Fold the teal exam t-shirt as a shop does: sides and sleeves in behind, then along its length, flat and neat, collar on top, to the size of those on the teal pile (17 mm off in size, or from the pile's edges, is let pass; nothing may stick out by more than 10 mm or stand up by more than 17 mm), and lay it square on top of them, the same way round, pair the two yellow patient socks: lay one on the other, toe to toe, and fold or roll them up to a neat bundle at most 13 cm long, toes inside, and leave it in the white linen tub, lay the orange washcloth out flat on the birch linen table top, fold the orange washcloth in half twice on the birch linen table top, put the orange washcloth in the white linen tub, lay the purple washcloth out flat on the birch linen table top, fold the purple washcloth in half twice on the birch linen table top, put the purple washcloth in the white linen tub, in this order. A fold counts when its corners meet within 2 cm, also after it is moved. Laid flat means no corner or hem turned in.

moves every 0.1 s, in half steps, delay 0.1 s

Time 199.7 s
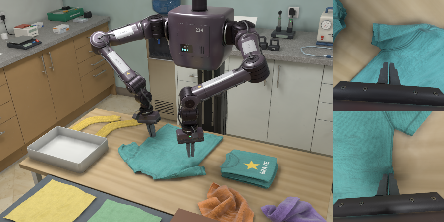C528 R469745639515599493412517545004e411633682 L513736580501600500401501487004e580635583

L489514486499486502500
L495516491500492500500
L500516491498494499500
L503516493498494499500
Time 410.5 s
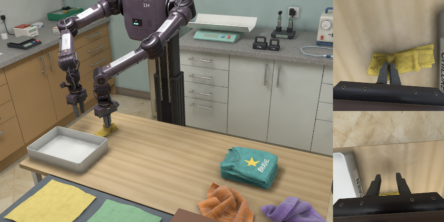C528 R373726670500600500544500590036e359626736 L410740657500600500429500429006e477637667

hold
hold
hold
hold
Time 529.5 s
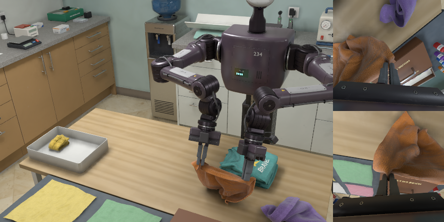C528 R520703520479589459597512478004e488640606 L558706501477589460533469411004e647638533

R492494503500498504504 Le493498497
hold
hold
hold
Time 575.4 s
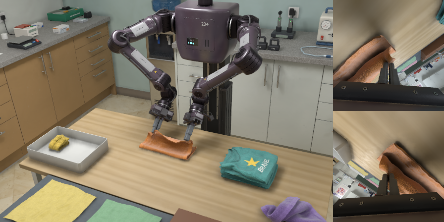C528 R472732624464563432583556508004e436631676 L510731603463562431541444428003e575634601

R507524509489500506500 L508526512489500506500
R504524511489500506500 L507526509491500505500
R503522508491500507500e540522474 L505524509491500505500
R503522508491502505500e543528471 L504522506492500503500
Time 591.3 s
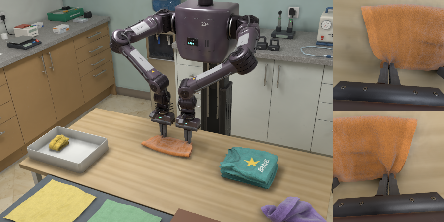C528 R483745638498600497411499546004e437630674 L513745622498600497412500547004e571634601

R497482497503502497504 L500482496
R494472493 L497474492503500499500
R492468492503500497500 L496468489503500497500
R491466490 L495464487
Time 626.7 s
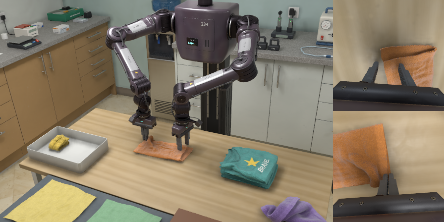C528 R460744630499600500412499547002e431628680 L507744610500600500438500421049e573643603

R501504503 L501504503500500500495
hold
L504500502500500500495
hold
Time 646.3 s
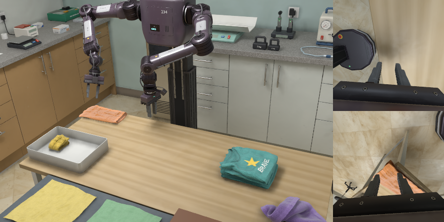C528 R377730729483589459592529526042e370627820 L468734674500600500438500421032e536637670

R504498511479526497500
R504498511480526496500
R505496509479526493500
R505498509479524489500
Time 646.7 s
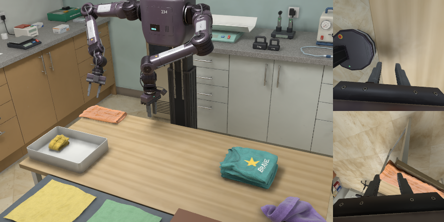C528 R378730732476583449596529502042e372626826 L468734675500600500438500421032e536637670

R508500508478522486500
R508500506479520484500
R508504506477520483500
R507504505477522483500
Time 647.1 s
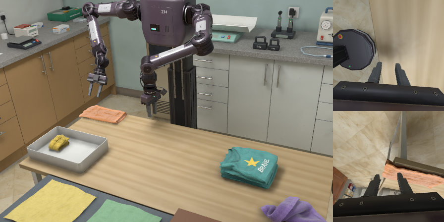C528 R379730733476577440597516482042e374626829 L468734675500600500438500421032e536637670

R506506507477522483500
R504504506479520484500
R505502504487512490500
hold
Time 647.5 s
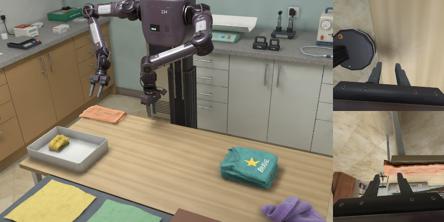C528 R379732734475569432594500465042e374627828 L468734675500600500438500421032e536637670

hold
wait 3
R504500500
hold
hold
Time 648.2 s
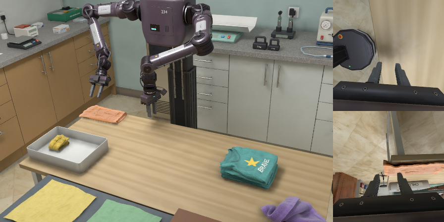C528 R380732734475569432594499465042e374628828 L468734675500600500438500421032e536637670

hold
R504502502490508493500
R505506504480518485500
R506508507478522481500
R505508504477522483500
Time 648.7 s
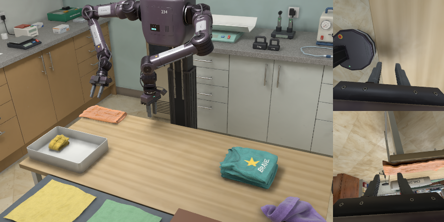C528 R380733734474566430592494461042e373629827 L468734674500600500438500421032e536637670

R505510504477520483500e493526471
R503510503477520483500
R501506503477522483500
R505510504479522482500
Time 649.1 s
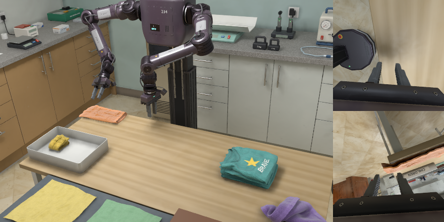C528 R380735735470556423581472448042e372635822 L468734674500600500438500421032e536637670

R505508504479520484500
R503508503479520484500
R503508503479520484500
R501506503479520484500
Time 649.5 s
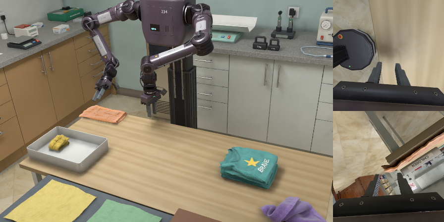C528 R380738736464547419567453443042e373643817 L468734675500600500438500421032e536637670

R503506503479516482500
R503506503478510481500e511528500
R504506502478508481500
R505506502478506480500
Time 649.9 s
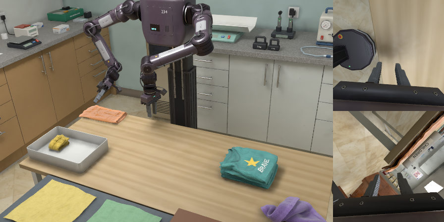C528 R380739736461539417552435445042e375650815 L468734674500600500438500421032e536637670

R504504502478506481500e515524506
R504504502478506481500
R505506502479506482500e519528511
R504504502479506482500
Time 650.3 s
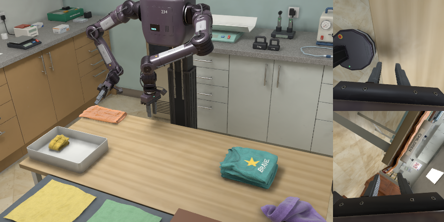C528 R381741737462530413539419455042e378656816 L468734674500600500438500421032e536637670

R503504503479506482500e521528511
R502504501481506483500
R503504503483506484500e523526512
R504502502480506485500
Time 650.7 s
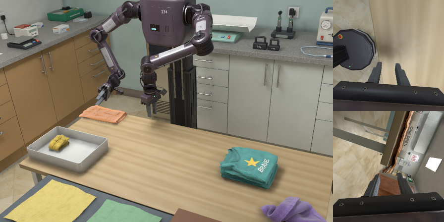C528 R381742737461522410525409467042e383662818 L468734675500600500438500421032e536637670

R504504502482506486500e527528514
R503502499484504487500
R503504503484504487500e525522513
R501502503484504487500
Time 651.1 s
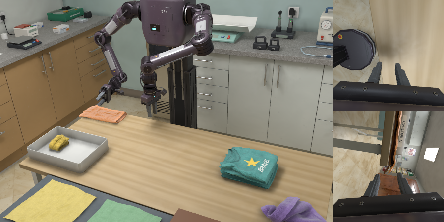C528 R381743737460514410513403479042e388668821 L468734675500600500438500421032e536637670

R503504503486504487500e526520509
R502502501487504490500
R504502502489504491500
R502502501489504491500e520516504
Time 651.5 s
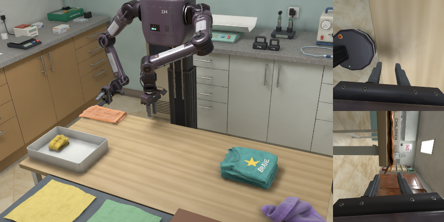C528 R381744737458508410503401490042e394672823 L468734674500600500438500421032e536637670

hold
hold
hold
R502498501500500500500
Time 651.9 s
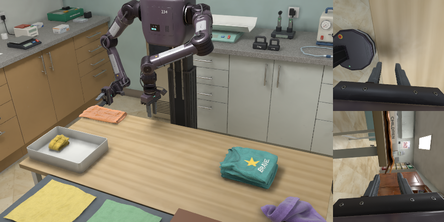C528 R381745737457505410499400495042e396674824 L468734675500600500438500421032e536637670

R501498498
R498498490
R493496482498500499500e503502499
R489496476e506504501
R487498475e506504501
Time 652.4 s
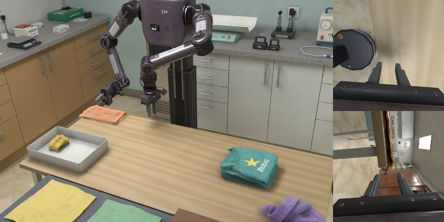C528 R380745735457505410498400496042e397674824 L468734674500600500438500421032e536637670

R485498469e505504498
R484498467501500498500e506506496
R485498465e507508494
R485498465500500500500
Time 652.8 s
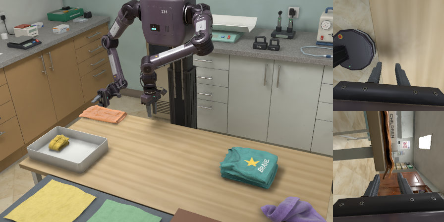C528 R376745728457505410497400496042e398676823 L468734674500600500438500421032e536637670

R483498464
R485500465
R488500468
R489500471
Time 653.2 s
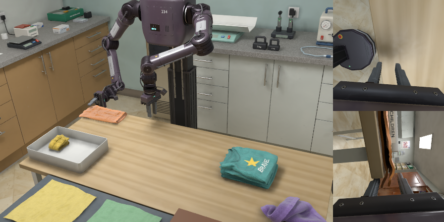C528 R372745720457505410497400496042e399677820 L468734674500600500438500421032e536637670

R489500476
R492500479
R496498489
hold
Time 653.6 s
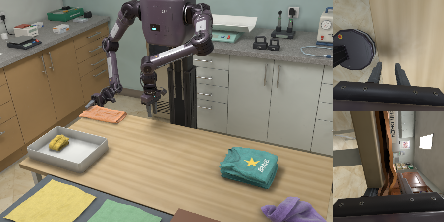C528 R369745714457505410497400496042e399679817 L468734674500600500438500421032e536637670

hold
hold
hold
R502498501500500500495
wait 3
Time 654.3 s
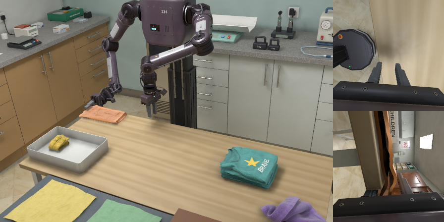C528 R369745714457505410497400496042e399679817 L468734674500600500438500421032e536637670

R502498501500500500495
R502498501500500500495
R502498501500500500495
R502498501500500500495
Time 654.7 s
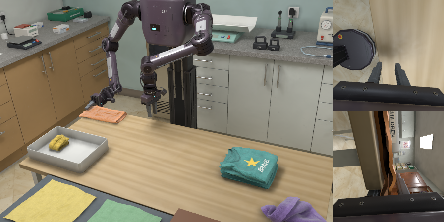C528 R369745714457505410497400496032e399679817 L468734674500600500438500421032e536637670

R504498502499500502495
R504498502499500502495
R502498501500500500495
R502498501500500500495
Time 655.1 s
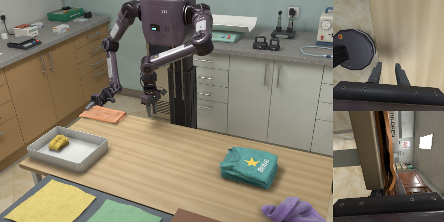C528 R369745714457505410498400496022e399679816 L468734674500600500438500421032e536637670

R502498501500500500495
R502498501500500500495
R502498501500500500495
hold
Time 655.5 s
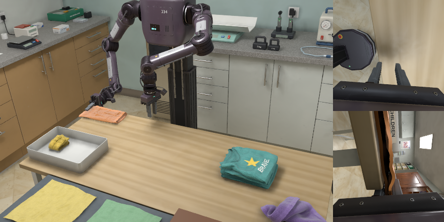C528 R369745714457505410497400496012e399679817 L468734674500600500438500421032e536637670

R502498501500500500497
hold
hold
hold
R502498501500500500497
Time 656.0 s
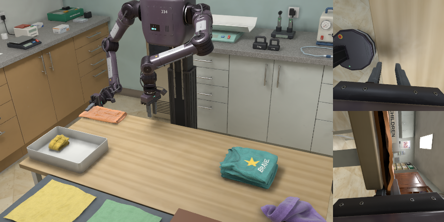C528 R369745714457505410497400496006e399679817 L468734674500600500438500421032e536637670

hold
R502498501500500500504
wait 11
R507492499504500506500
R510486498505500513500
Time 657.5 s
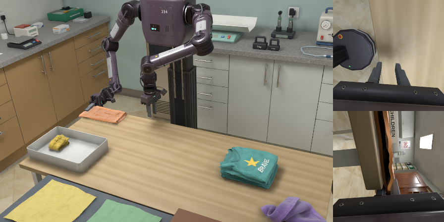C528 R369745714457505410497400496005e399679817 L468734674500600500438500421032e536637670

R512482497506498516500
R513482495508498517500
R516480494509498519504
R519476491511498520500
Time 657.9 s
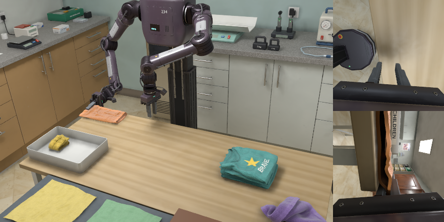C528 R371742713456506410508401490005e397677818 L468734675500600500438500421032e536637670

R522476490511498520500
R518478495512498523500
R515478496511498524500e485490494
R516478494510498526500
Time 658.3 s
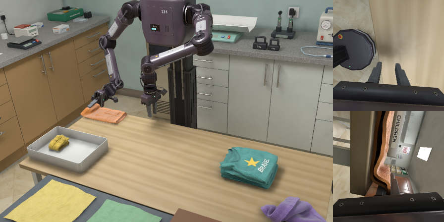C528 R374738711457507410524405482005e394675818 L468734674500600500438500421032e536637670

R517478492512498527500
R518478493515498526500
R520478494514498528500
R520478494513498530500
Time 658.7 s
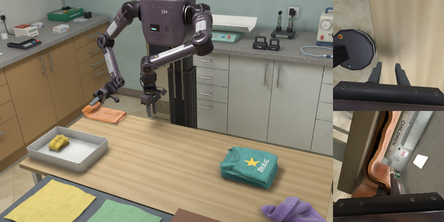C528 R378733710457507410542413473005e392673818 L468734674500600500438500421032e536637670

R519478491513498530500
R519480491516498529500
R521482492518496530500
R523484493515496531500
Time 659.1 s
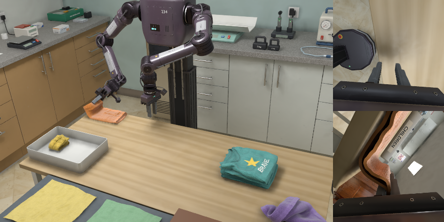C528 R382729708457507410560428465005e390671817 L468734674500600500438500421032e536637670

R521484492514496532500
R522484490516498533500e493498486
R522486490517498531500
R521486492517496531500
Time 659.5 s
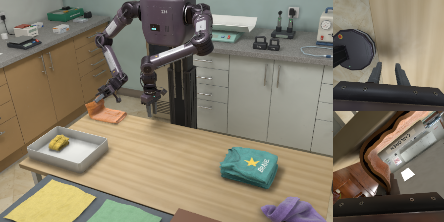C528 R386726706457508410576449459005e389671816 L468734675500600500438500421032e536637670

R523488493516496533500
R523490493516496533500
R524492491517498531500
R522492490517498531500
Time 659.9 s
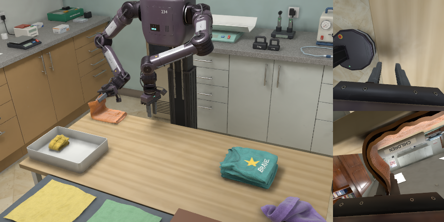C528 R390724704457509410586474456005e389671814 L468734674500600500438500421032e536637670

R522494490516496533500
R521496492516496533500
R523498493517496531500
R521498492517496531500
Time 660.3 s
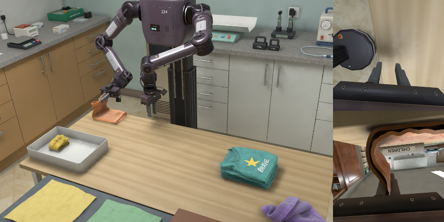C528 R395723701457510410590502457005e390673812 L468734674500600500438500421032e536637670

R521498492514496532500e502506481
R521500492515496531500
R521502492515496531500
R520502494515496531500
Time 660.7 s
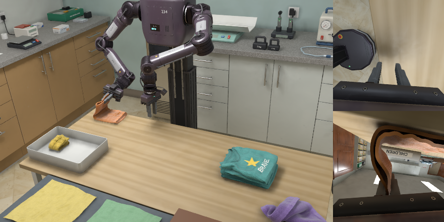C528 R399723699457511410588528461005e391674809 L468734674500600500438500421032e536637670

R518504493516496529500
R518504493514496528500
R520506494514496528500
R520508494515496526500
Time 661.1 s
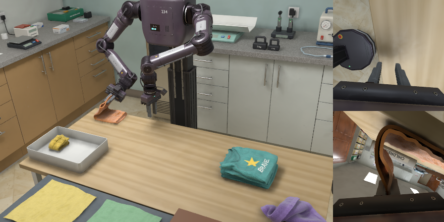C528 R403724697457512410580551468005e393676807 L468734674500600500438500421032e536637670

R518508493513498525500
R516508494513498525500
R516508494511496524500e504506480
R516508494512496523500
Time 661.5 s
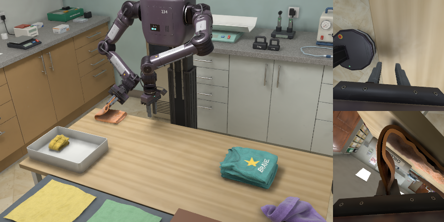C528 R407726695457513411569568476005e395679804 L468734674500600500438500421032e536637670

R515508496510496522500
R515508496511496520500
R513508495509498519500
R512508497509498519500
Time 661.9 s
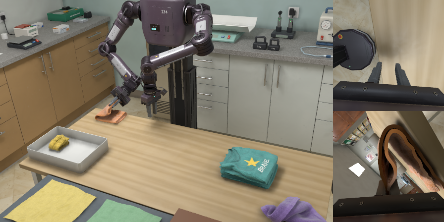C528 R410728694458513410557580485005e396680801 L468734674500600500438500421032e536637670

R510508498508498517500
R511506496507498514500
R507504499505498509500
hold
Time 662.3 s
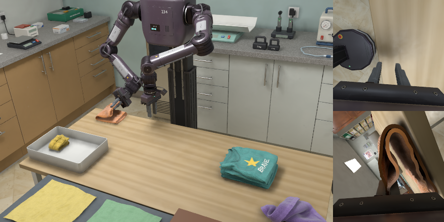C528 R412730693457514411547588491005e399682799 L468734674500600500438500421032e536637670

hold
hold
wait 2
R499498502
hold
